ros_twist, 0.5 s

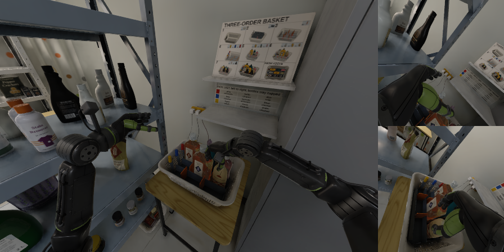R 501 -169 1013, 9 3 -100, 91 41 9, 49, tips 15 15 124, 24 79 125, 6 79 125, -10 40 66, -21 39 60. L 553 84 1209, 37 -90 -23, -93 -37 -7, 94, tips 15 8 124, 21 -99 126, 4 -102 125, -12 -103 122, -28 -102 104. Base. Head -7 30. Camera 115 -11 1434, 86 -10 -50, -12 -99 0

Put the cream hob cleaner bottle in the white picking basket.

right_twist: {linear: {x: -0.001, y: -0.002, z: 0.001}, angular: {x: 0.00, y: 0.00, z: 0.00}}
right_gripper: {position: 0.049}
right_thumb: {thumb_x: 0.000, thumb_y: 0.000, thumb_z: 0.000}
right_index: {index_x: 0.000, index_y: 0.000, index_z: 0.000}
right_middle: {middle_x: 0.000, middle_y: 0.000, middle_z: 0.000}
right_ring: {ring_x: 0.000, ring_y: 0.000, ring_z: 0.000}
right_little: {little_x: 0.000, little_y: 0.000, little_z: 0.000}
left_twist: {linear: {x: -0.002, y: -0.002, z: 0.001}, angular: {x: 0.00, y: 0.00, z: 0.00}}
left_gripper: {position: 0.094}
left_thumb: {thumb_x: 0.000, thumb_y: 0.000, thumb_z: 0.000}
left_index: {index_x: 0.000, index_y: 0.000, index_z: 0.000}
left_middle: {middle_x: 0.000, middle_y: 0.000, middle_z: 0.000}
left_ring: {ring_x: 0.000, ring_y: 0.000, ring_z: 0.000}
left_little: {little_x: 0.000, little_y: 0.000, little_z: 0.000}
cmd_vel: {linear: {x: 0.053, y: 0.006}, angular: {z: -0.250}}
head: {pan: 0.00, tilt: 0.00}
